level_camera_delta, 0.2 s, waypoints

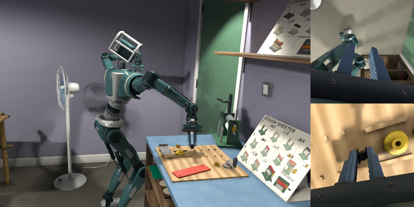R 240 561 1380, 5 95 -31, -99 1 -13, 18. L -153 312 2356, -1 100 0, 100 1 -3, 27. Base. Camera 630, 1 23 97, 100 -4 0

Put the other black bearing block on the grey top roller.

R520460520499488501489 L500500500 B500500500
